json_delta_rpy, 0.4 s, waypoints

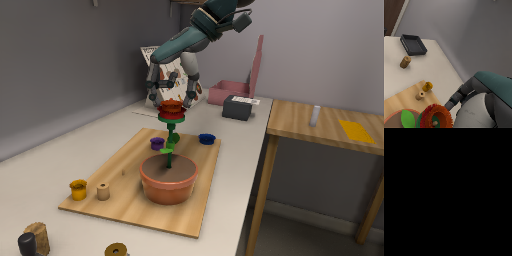R 360 345 995, -2 -2 -100, 68 74 -3, 27, tips 15 17 125, 15 74 125, 6 44 72. Camera 9 661 1130, 63 -68 -37, -71 -70 7

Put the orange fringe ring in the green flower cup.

{"arm": {"position": {"x": -0.1, "y": -0.8, "z": -0.9}, "rotation": {"roll": 0.1, "pitch": 0.0, "yaw": 0.0}, "grip": 0.34, "thumb": {"thumb_x": -0.1, "thumb_y": -3.4, "thumb_z": 0.0}, "index": {"index_x": 0.0, "index_y": 4.0, "index_z": 0.0}, "middle": {"middle_x": -0.1, "middle_y": 0.0, "middle_z": 0.5}}}
